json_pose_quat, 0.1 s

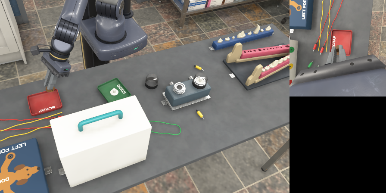R 355 -404 960, 9 -48 -87, -98 -22 1, 11. Camera 1081 -496 1756, -50 38 -78, 52 85 8
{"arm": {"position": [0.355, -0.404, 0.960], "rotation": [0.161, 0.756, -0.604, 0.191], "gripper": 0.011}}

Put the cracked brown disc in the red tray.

{"arm": {"position": [0.345, -0.426, 0.931], "rotation": [0.165, 0.744, -0.620, 0.189], "gripper": 0.003}}
